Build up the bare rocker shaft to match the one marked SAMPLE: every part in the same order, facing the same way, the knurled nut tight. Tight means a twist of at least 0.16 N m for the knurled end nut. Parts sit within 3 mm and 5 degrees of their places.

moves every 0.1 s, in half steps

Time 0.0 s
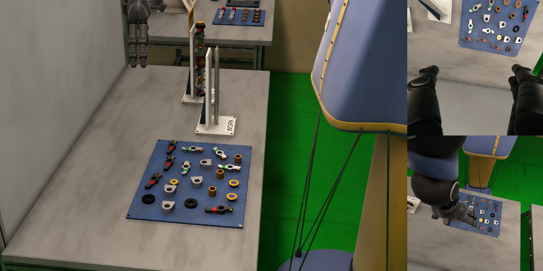C531 R445655649500600500498500400152t500408677i515590678m485590678e504537736

R502498497
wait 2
Re494500501
R503498499e492496502
Re491494503
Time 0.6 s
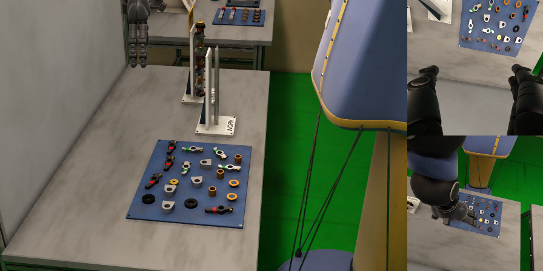C531 R445655650500600500498500400152t500408677i515590678m485590678e504536736

Re489494502
Re489492502
R502498497e487490501
Re487490501
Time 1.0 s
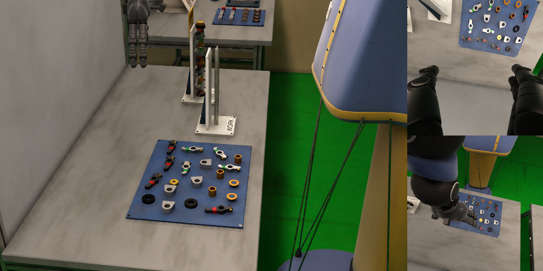C531 R445655649500600500498500400152t500408677i515590678m485590678e502533736

Re486488503
Re486488503
Re486486503
Re486488500
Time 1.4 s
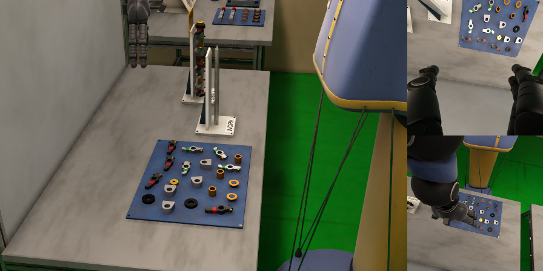C531 R445655650500600500498500400152t500408677i515590678m485590678e499529736

Re487486501
Re487488501
Re487488501
R504496498e487490501
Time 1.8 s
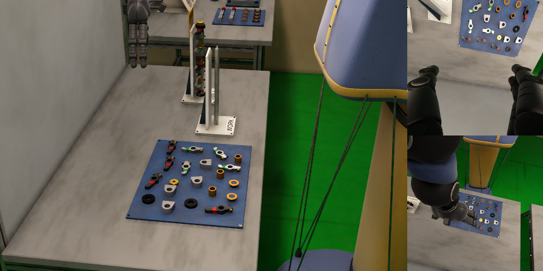C531 R445655650500600500498500400152t500408677i515590678m485590678e496525736

Re487488501
Re487488501
Re487486498
Re488488499
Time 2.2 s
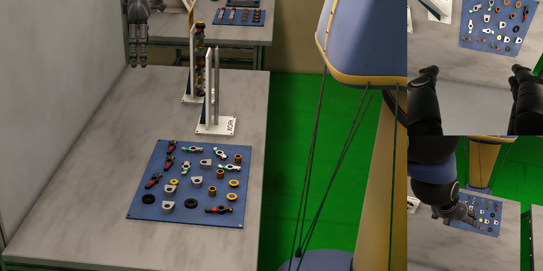C531 R445655650500600500498500400152t500408677i515590678m485590678e494521735

Re490492501
R502496497e493494500
Re494496501
R504496498
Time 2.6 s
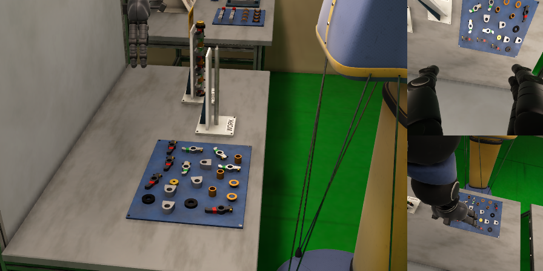C531 R445655649500600500498500400152t500408677i515590678m485590678e492519735

Re499500502
hold
hold
hold
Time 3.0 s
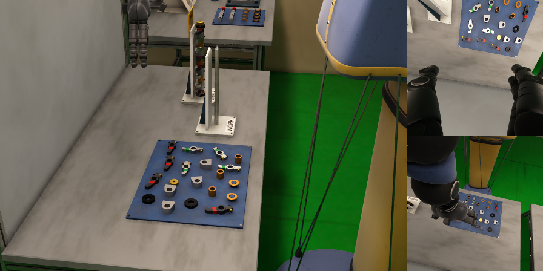C531 R445655649500600500498500400152t500408677i515590678m485590678e492518735

B498502500
B490507500
B479515500
B469523500
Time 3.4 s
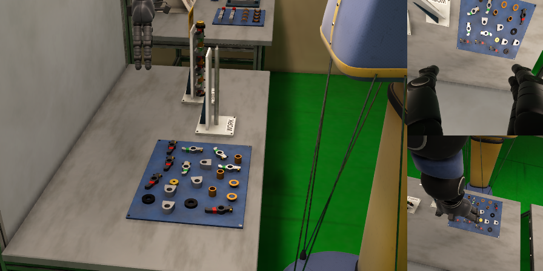C531 R448656647501600499498499400152t500408677i515590678m485590678e497518731

B461530500
B455534501
B453535501
B454535500
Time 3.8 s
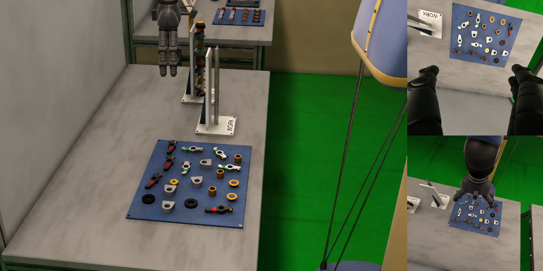C531 R471654629500600500499500400152t500408677i515590678m485590678e515518716

B457532500
B464527500
B474520501
B484512500
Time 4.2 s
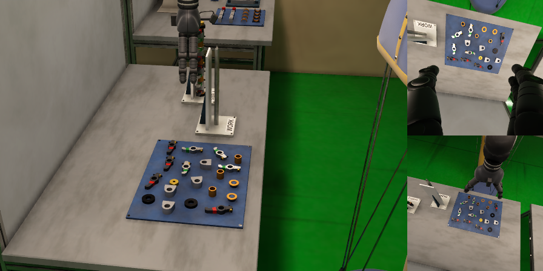C531 R483654619500600500499500400152t500408677i515590678m485590678e530519705

hold
hold
hold
hold
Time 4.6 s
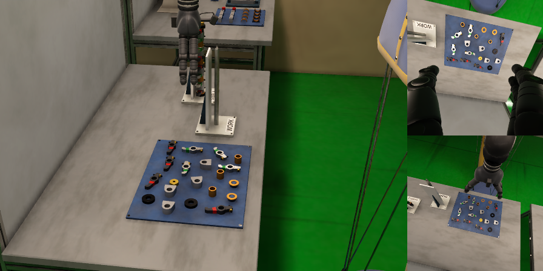C531 R484656619500600500498500400152t500408677i515590678m485590678e531519704

hold
hold
hold
hold
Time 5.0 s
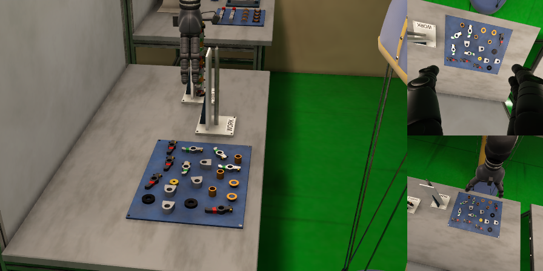C531 R485655618500600500498500400152t500408677i515590678m485590678e531518704

hold
R501498498
hold
hold
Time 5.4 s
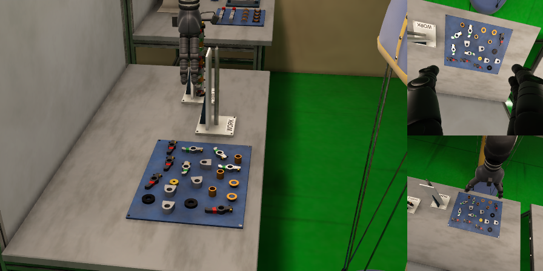C531 R484655618500600500498500400152t500408677i515590678m485590678e531518704

hold
hold
hold
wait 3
R499506494t500507500i500493500m500493500
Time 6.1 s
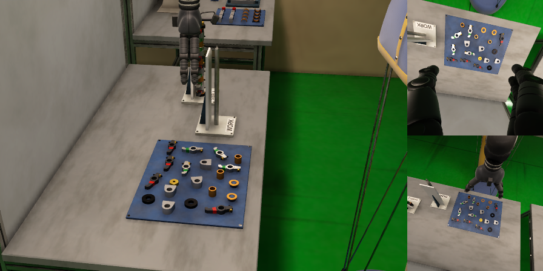C531 R484655618500600500498500400152t500408677i515590678m485590678e531518704

R495516489500502500500t500512500i500488500m500488500
R490526486500504500500t500511500i500489500m500489500
R484532485500506500500t500509499i500490499m500490499
R483538482500508500500t500507499i500489499m500489499
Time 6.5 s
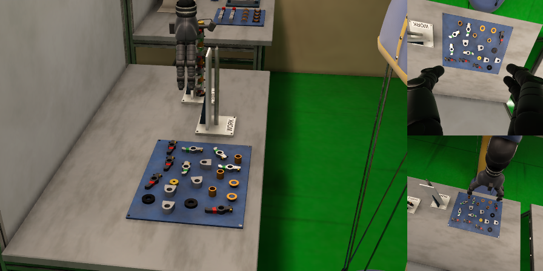C531 R482659617500600500497500400136t500420677i515578679m485578679e528523701

R482542481501508503500t500506500i500489500m500489500e478534476
R483544479501506503500t500506500i500488500m500488500e477534473
R481544478499506502500t500507500i500487500m500487500e479536474
R483544479500506500500t500508500i500488500m500488500
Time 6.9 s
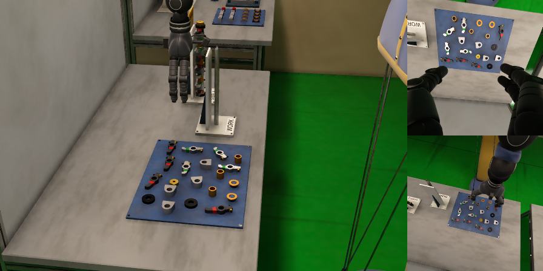C531 R477671612500600500490500400110t500429677i515562678m485562678e523529695

R482544481500506500500t500508500i500488500m500488500
R480542480499508502500t500509500i500488499m500488499
R480544480501508503500t500509500i500488495m500488495
R480544480501506503500t500510500i500488489m500488489
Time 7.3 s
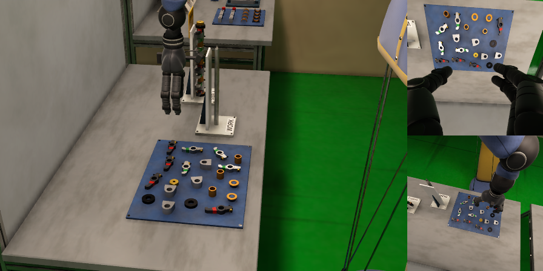C531 R472681608501600500485500401085t500440677i515547676m485547676e519538689

R483544479499506502500t500510500i500488484m500488484e483540472
R483544479500506500500t500509500i500496493m500496493e484536470
R482544481501506503500t500511492i500497493m500497493
R482546481501508503500t500512487i500499497m500499497
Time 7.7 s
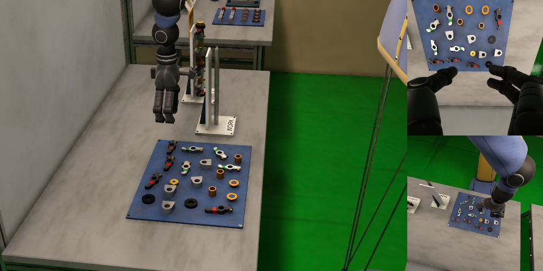C531 R468692604500600500480500402062t500452675i515537664m485537664e516546682

R482544481499508502500t500512484
R480544480500506500500t500507496i500498499m500498499
R480544480500506500500t500499502i500500499m500500499e487540465
R483544479499508502500t500500498i500501500m500501500
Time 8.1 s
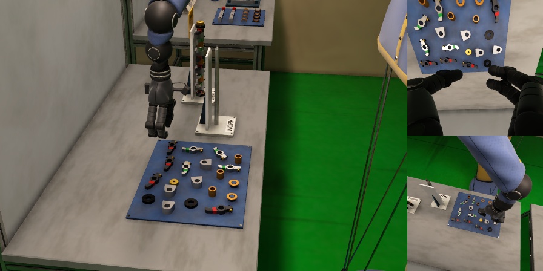C531 R464701600501600500476500403049t500463663i515534661m485535661e513555676

R482542481501508503500t500501499i500499500m500499500
R482544481501506503500t500505498i500496499m500496499
R480544480501506503500t500500498i500500501m500500501
R482546481500506500500t500500496i500501500m500501500
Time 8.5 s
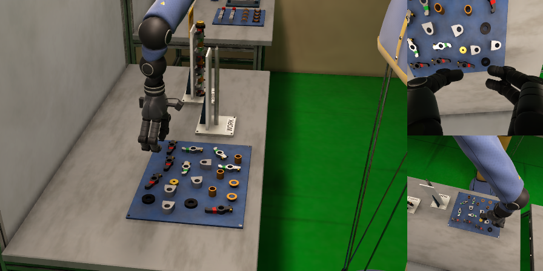C531 R459711597500600500471500404046t500465663i515533660m485533660e511564669

R480544480500506500500e495544461
R480544480501508503500e497540462
R483544479501508503500
R483546482499506502500
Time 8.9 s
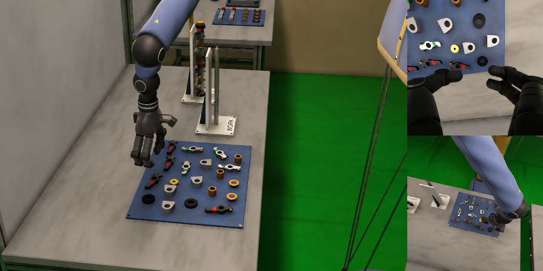C531 R454723592501600500465501406048t500464659i515535661m485535661e510573661

R479542481499506502500
R482546483502506501500
R485546483501506503500
R490544486501504503500
